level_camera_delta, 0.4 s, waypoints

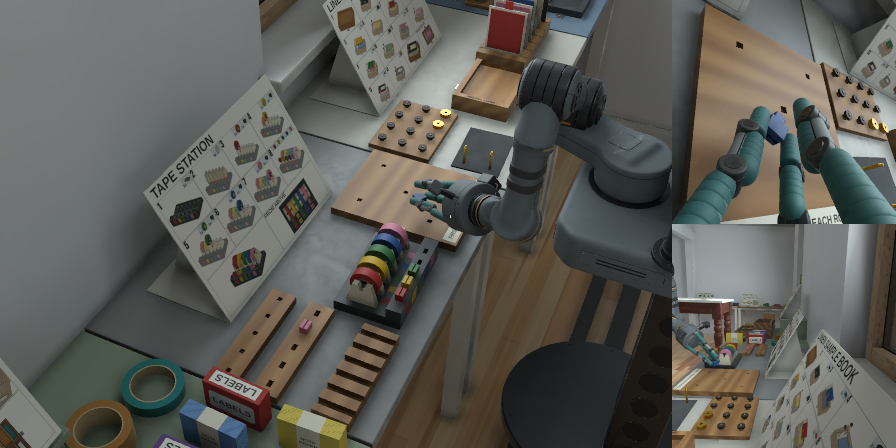R 167 1154 1373, -48 44 76, -20 -90 39, 26. Base. Camera 1232, -1 67 74, 100 1 0

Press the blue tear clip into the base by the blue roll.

R502485487483524515474 B500500500
